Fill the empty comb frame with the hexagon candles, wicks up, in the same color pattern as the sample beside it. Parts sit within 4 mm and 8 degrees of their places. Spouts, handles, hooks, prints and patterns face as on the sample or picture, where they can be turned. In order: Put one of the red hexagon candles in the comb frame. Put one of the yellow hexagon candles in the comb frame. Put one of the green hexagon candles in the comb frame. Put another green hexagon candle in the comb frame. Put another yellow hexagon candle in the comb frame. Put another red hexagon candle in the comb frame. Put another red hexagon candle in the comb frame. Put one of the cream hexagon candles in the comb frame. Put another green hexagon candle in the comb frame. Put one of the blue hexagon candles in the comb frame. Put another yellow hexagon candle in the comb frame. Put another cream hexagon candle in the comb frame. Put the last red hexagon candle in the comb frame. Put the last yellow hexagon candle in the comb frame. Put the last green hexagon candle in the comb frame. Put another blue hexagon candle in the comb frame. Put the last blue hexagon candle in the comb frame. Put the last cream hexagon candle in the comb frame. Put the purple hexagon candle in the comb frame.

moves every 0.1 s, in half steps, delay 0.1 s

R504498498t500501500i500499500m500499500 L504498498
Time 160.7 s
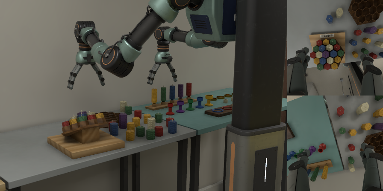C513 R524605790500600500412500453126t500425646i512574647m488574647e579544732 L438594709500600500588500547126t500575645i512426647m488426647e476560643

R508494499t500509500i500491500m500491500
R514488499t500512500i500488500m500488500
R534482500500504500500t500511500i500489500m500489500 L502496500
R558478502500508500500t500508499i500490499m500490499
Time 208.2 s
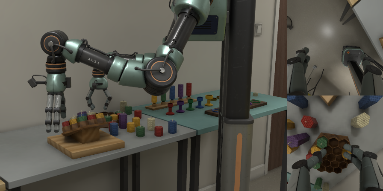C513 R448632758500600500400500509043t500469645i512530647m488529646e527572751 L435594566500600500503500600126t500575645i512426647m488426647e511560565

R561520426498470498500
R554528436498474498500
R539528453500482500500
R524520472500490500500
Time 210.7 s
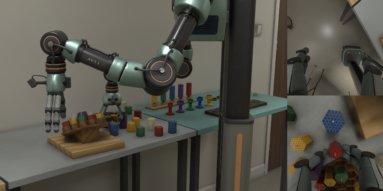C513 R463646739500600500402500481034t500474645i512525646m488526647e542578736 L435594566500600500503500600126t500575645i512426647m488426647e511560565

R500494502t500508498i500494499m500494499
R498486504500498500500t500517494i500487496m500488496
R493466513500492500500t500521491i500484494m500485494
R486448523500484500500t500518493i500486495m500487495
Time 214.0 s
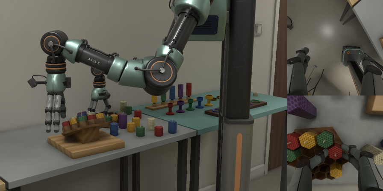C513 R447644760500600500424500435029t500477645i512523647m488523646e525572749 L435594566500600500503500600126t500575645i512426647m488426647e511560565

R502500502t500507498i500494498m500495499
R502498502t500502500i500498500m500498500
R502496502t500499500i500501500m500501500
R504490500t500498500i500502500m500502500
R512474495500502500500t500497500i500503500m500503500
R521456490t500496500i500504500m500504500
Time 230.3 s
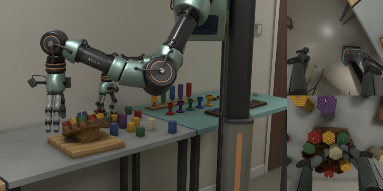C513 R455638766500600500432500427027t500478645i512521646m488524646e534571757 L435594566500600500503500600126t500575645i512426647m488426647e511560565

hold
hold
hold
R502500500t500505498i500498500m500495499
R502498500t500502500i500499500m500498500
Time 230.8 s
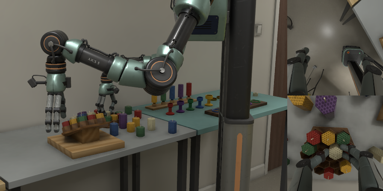C513 R455640766500600500432500427027t500478645i512520646m488523646e534571757 L435594566500600500503500600126t500575645i512426647m488426647e511560565

R502496500t500499500i500501500m500501500
R504490500t500498500i500503500m500502500
R509474491t500497500i500504500m500504500
R519460481500504500500t500501500i500501500m500500499
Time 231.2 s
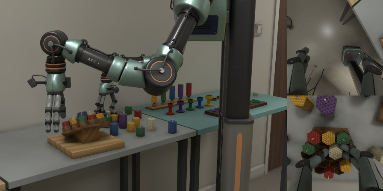C513 R455639766500600500432500427031t500476646i512522646m488525646e534571757 L435594566500600500503500600126t500575645i512426647m488426647e511560565

R537460461500508500500t500495500i500505500m500504500
R554468444500510500500t500494500i500506500
R567482429500512500500
R573492421500514500500
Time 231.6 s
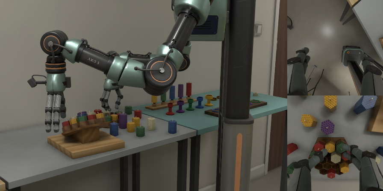C513 R464631756500600500428500431040t500471646i512527646m488528646e542572757 L435594566500600500503500600126t500575645i512426647m488426647e511560565

R574498417500514498500
R576500416500514498500
R576502416500514500500
R576506418498514500500
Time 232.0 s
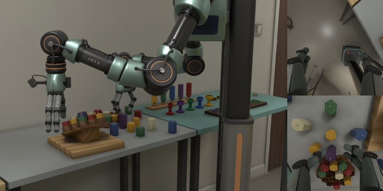C513 R479631739500600501421500439043t500469646i512529646m488529646e557576744 L435594566500600500503500600126t500575645i512426647m488426647e511560565

R571516423498514500500
R563526431500512500500i500501501
R549528448500508500500
R532524468500506500500
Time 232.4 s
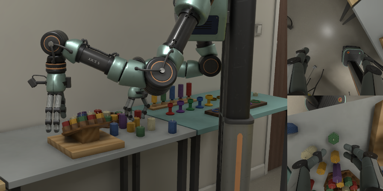C513 R494635723500600500415500447044t500469646i512530646m488529646e572574721 L435594566500600500503500600126t500575645i512426647m488426647e511560565

R515516485
R506506496
hold
R502500502
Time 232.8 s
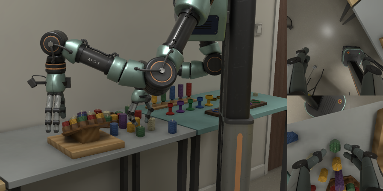C513 R496638720500600500414500448044t500469646i512530647m488529646e576572714 L435594565500600500503500600126t500575645i512426647m488426647e510560566

hold
hold
R502506502500502500500
R502516504t500501500i500499500
R500526504500502500500t500505499i500496499m500498500
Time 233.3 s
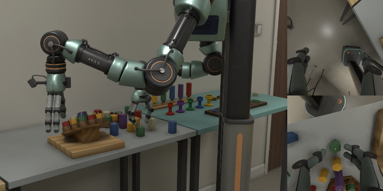C513 R497638720500600500414500449044t500469646i512530647m488529646e576572714 L435594566500600500503500600126t500575645i512426647m488426647e510560565

R500532504500502500500t500504500i500496500
R502528502t500505500i500495500m500496501
R504520502t500504500i500495500m500496500
R502510500t500504500i500495500m500496500
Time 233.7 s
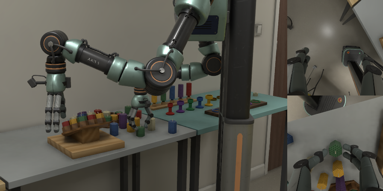C513 R496645720500600500414500450037t500473645i512527647m488527646e575573716 L435594566500600500503500600126t500575645i512426647m488426647e510560565

Ri500498500m500498500
R500496502t500511497i500492498m500492498
R500492504t500519493i500486495m500486496
R493482509t500519493i500485495m500485496
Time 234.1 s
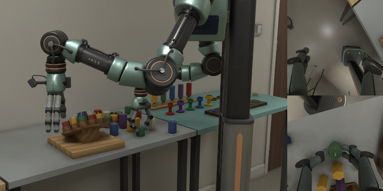C513 R496646720500600500414500450031t500476645i512524647m488524646e575573716 L435594566500600500503500600126t500575645i512426647m488426647e510560565

R483468513t500517494m500486496
R468452526500496500500t500515495i500487497m500488497
R454440537500494500500t500514495i500488497m500489497
R441436546500494500500t500513496i500489497m500490497
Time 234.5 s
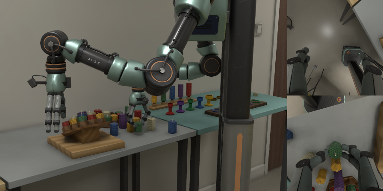C513 R492639723500600500414500449028t500478645i512523646m488523646e572574720 L435594565500600500503500600126t500575645i512426647m488426647e510560565

R432434553498494500500t500512496
R428444557500494500500t500511496i500490497m500491497
R430458555500492500500t500511497m500492498
R428474555500492500500t500510497i500491497
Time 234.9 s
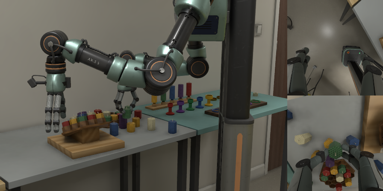C513 R479627733500600500417500445029t500477645i512523647m488523646e558577735 L435594566500600500503500600126t500575645i512426647m488426647e510560565

R428486555500494500500
R428494555500494500500
R428496555500492500500
R430500555500492500500
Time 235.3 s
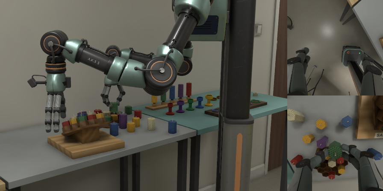C513 R463623745500600500419500441029t500477645i512523646m488523646e541576747 L435594566500600500503500600126t500575645i512426647m488426647e511560565

R430504555500492502500
R432514553500494502500
R437522547500494502500
R449528538500494502500
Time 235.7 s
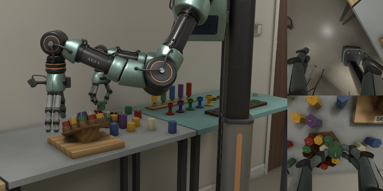C513 R449624755500600500423500437029t500477645i512523646m488523646e527572751 L435594566500600500503500600126t500575645i512426647m488426647e511560565

R462530531
R481524517502498502500
R492514507
R498508502
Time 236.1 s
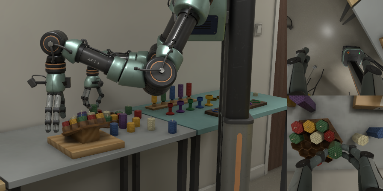C513 R439631763500600499425500434029t500477645i512523646m488523646e517569752 L435594566500600500503500600126t500575645i512426647m488426647e511560565

hold
hold
hold
R502500500500504500500
R502504500500508500500
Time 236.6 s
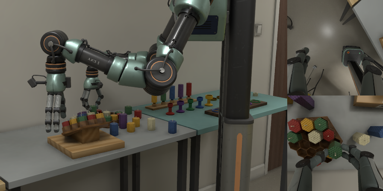C513 R438632763500600500425500434029t500477645i512523646m488523646e517568751 L435594566500600500503500600126t500575645i512426647m488426647e511560565

R502512500500508500500
R502518500
R502522500
R502524500
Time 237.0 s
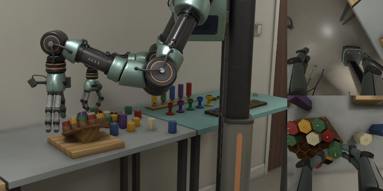C513 R438635763500600500422500438029t500477645i512523646m488523646e516569750 L435594566500600500503500600126t500575645i512426647m488426647e511560565

R502524500
R502522500
R502522500
R502520500
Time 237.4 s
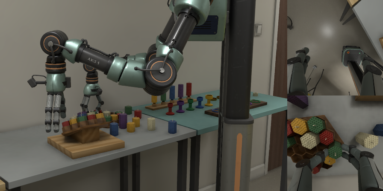C513 R438641763500600500422500437029t500477645i512523646m488523646e515569749 L435594566500600500503500600126t500575645i512426647m488426647e511560565

R502514500
R502508500
hold
hold
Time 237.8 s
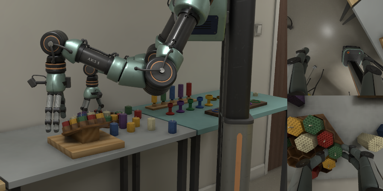C513 R438644763500600500422500437029t500477645i512523646m488523646e515568748 L435594566500600500503500600126t500575645i512426647m488426647e511560565

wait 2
Rt500505498i500496499m500496499
R502498502t500500501i500500501m500499500
R502494502t500499500i500502500m500502500
R502488500500502500500t500498500i500503500m500503500
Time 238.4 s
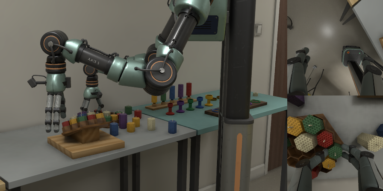C513 R438644763500600500422500437030t500476645i512523647m488523646e514568748 L435594566500600500503500600126t500575645i512426647m488426647e511560565

R495472490500504500500t500497500i500504500m500504500
R488456479500508500500t500494500i500505500m500505500
R473452458500516500500
R457460437500524500500
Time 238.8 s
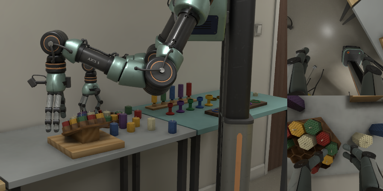C513 R436638760500600500419500441040t500471646i512528647m488528647e514569748 L435594566500600500503500600126t500575645i512426647m488426647e511560565

R446474420500530500500
R442486412500534500500
R442494412500534500500
R446498420500530500500
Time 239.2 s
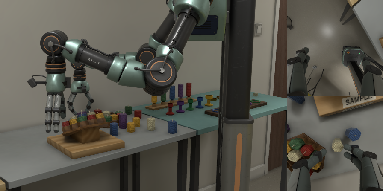C513 R424633743500600500408500461044t500469646i512530647m488530647e505566737 L435594566500600500503500600126t500575645i512426647m488426647e511560565

R464504442500522500500
R477506461498514500500
R491506485498508502500
hold
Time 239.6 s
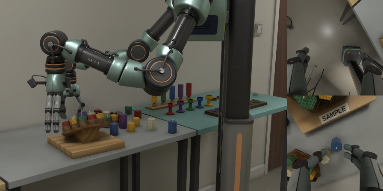C513 R416634731501600500403501474044t500469646i512530647m488530647e495560728 L435594566500600500503500600126t500575645i512426647m488426647e511560565

R504500502500500500500
hold
hold
hold
R502504502500504500500
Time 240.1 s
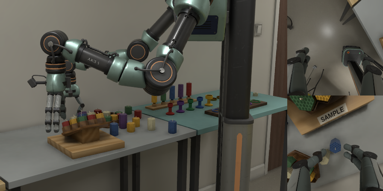C513 R416635731500600500403500475044t500469646i512530647m488530647e494560728 L435594566500600500503500600126t500575645i512426647m488426647e511560565

R502512502500508500500t500501500i500499500
R504522504500508502500t500505499i500496499m500497499
R504528504500506502500t500504500i500496500m500497500
R504526502t500505500i500495500m500495500
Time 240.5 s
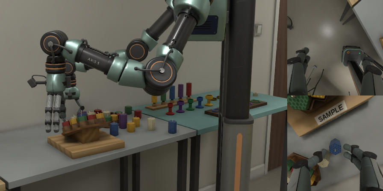C513 R416639731500600500402500479040t500471645i512528646m488529646e494559728 L435594566500600500503500600126t500575645i512426647m488426647e511560565

R502516500t500505500i500496500
R504508500i500495500m500496500
Rt500501500i500499500m500499500
R502494502t500508497i500494498m500494498
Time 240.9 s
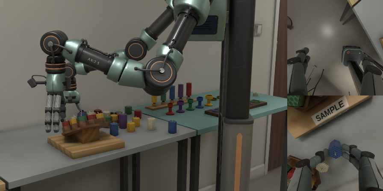C513 R416642731500600500402500480032t500476646i512524647m488525646e492558728 L435594566500600500503500600126t500575645i512426647m488426647e511560565

R502488502t500517494i500488496m500488497
R502472502t500520492i500485495m500486496
R504456504t500518494
R513438511500496500500
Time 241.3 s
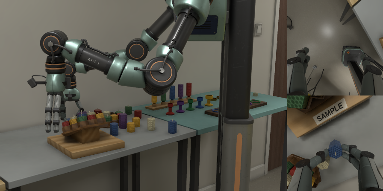C513 R416638732500600500402500480028t500478645i512523646m488523646e493559728 L435594566500600500503500600126t500575645i512426647m488426647e511560565

R522428525500490500500t500516494i500486496
R537432544500482500500t500515495m500488497
R549446563500476500500i500487496
R559468576500470498500t500514495m500489497
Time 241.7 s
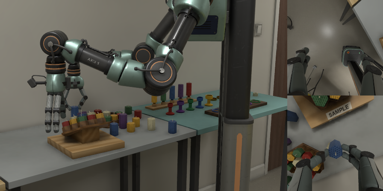C513 R420626736499600500404499473028t500478645i512523646m488524646e500564731 L435594565500600500503500600126t500575645i512426647m488426647e511560565

R562482582500468498500i500488497
R566492586500466500500t500513496m500490497
R566498586500466500500
R564504580500468498500i500489497
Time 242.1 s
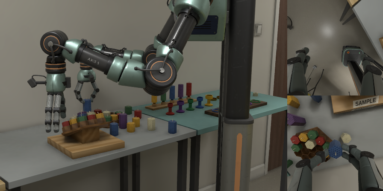C513 R434622755500600500414500449028t500478645i512523646m488523646e512568745 L435594566500600500503500600126t500575645i512426647m488426647e511560565

R553506568500474500500t500512496
R540510549500480500500i500490497m500491498
R526514530500488500500t500510497i500492498m500493498
R511510513500494498500t500508498i500493498m500495499
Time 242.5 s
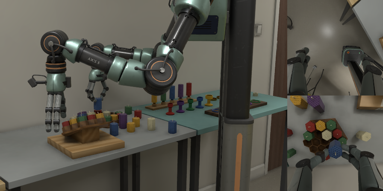C513 R444624768500600500424500435029t500478645i512523646m488523646e523568758 L435594566500600500503500600126t500575645i512426647m488426647e511560565

R504504506
R502498500500500500500t500508498
hold
hold
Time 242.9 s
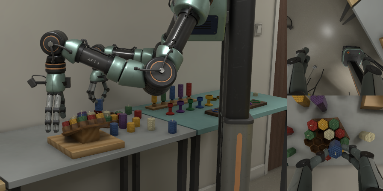C513 R445625769501600500425500434029t500477645i512523646m488524646e524567760 L435594566500600500503500600126t500575645i512426647m488426647e511560565

hold
R502500500500506500500t500507498i500494499m500495499
R502506500500510502500
R502516500500510502500
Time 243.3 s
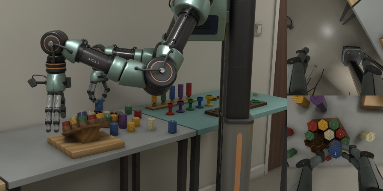C513 R445625769500600500423500436030t500477645i512523647m488524646e524567760 L435594566500600500503500600126t500575645i512426647m488426647e511560565

R502524500500506500500i500494498
R502528500
R502530500t500506498m500496499
R502532500
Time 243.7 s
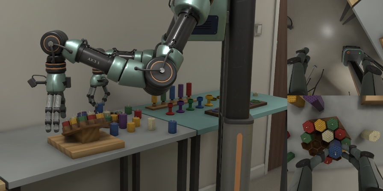C513 R445631769500600500421500439030t500477645i512523647m488524646e524568758 L435594566500600500503500600126t500575645i512426647m488426647e511560565

R502532500t500507498
R502530500m500495499
R502528500
R502518500
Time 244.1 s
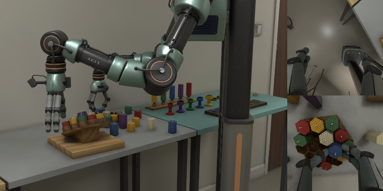C513 R445638769500600500421500439030t500477645i512523646m488524646e523569756 L435594566500600500503500600126t500575645i512426647m488426647e511560565

R502510500
hold
Rt500509497i500494499m500495499
Rt500511496i500492498m500493498
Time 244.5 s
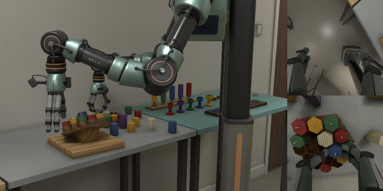C513 R445640769500600500421500439029t500477645i512523646m488523646e523569755 L435594566500600500503500600126t500575645i512426647m488426647e511560565

Rt500512496i500491498m500492498
Rt500509497i500493498m500494498
Rt500503500i500498500m500498500
R504500500t500499500i500501500m500501500
R504496500t500498500i500502500m500503500
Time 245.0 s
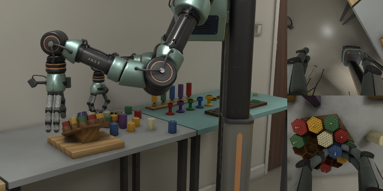C513 R445640769500600500421500438030t500476646i512523646m488523646e523569755 L435594566500600500503500600126t500575645i512426647m488426647e511560565

R506490500t500497500i500504500m500504500
R512474493t500496500i500505500m500505500
R523460482t500495500i500505500
R546460465500498500500
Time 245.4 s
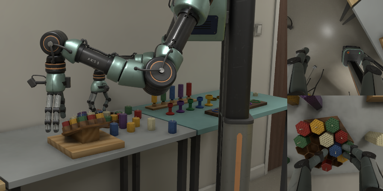C513 R446637769500600500421500438036t500473646i512526646m488527646e524569756 L435594566500600500503500600126t500575645i512426647m488426647e511560565

R567468449
R580484438500498500500
R587494430
R591500427498496500500
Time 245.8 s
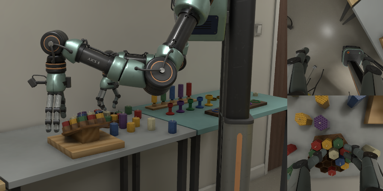C513 R460631757499600501422500437043t500469646i512530646m488529646e538572756 L435594566500600500503500600126t500575645i512426647m488426647e511560565

R589506428
R585518430500496498500
R576526439
R559528452
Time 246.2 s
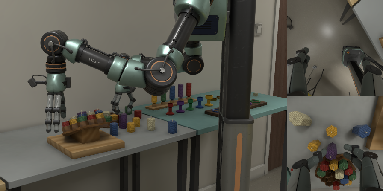C513 R478634742500600500424500435043t500469646i512530646m488529646e556575747 L435594566500600500503500600126t500575645i512426647m488426647e511560565

R538524469500498500500
R519516487
R508508497
hold
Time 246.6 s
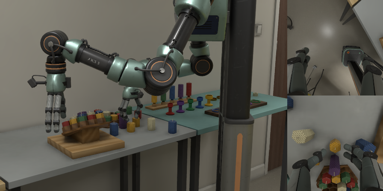C513 R485638736500600500424500435043t500469646i512530646m488529646e565575738 L435594565500600500503500600126t500575645i512426647m488426647e510560565

hold
R502498500
hold
hold
R502506502498502500500
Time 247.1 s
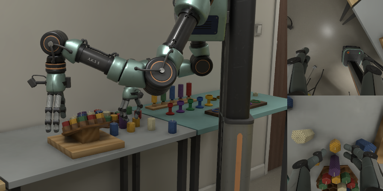C513 R485638736500600500424500435043t500469646i512530646m488529646e565575738 L435594566500600500503500600126t500575645i512426647m488426647e510560565

R502516502t500501499
R502526502500502500500t500504499i500498500m500498500
R502532500t500504500i500497500m500497500
R500528500t500504500i500496500m500496500
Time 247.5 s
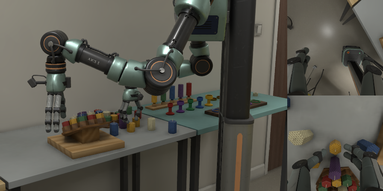C513 R486641737500600500424500436042t500471645i512530646m488529646e565576738 L435594566500600500503500600126t500575645i512426647m488426647e511560565

R500520500t500504500i500496500m500496500
Rt500504500i500496500m500496500
Ri500496500m500496500
R504496502t500504499
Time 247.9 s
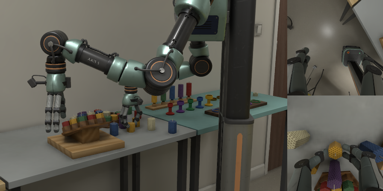C513 R485646736500600500423500436033t500475645i512525646m488525646e564576737 L435594566500600500503500600126t500575645i512426647m488426647e511560565

R504488502t500514495i500490497m500490497
R502470502t500523490i500483494m500483494
R498452502500502500500t500521492i500484495
R491434509500506500500t500519493m500484495
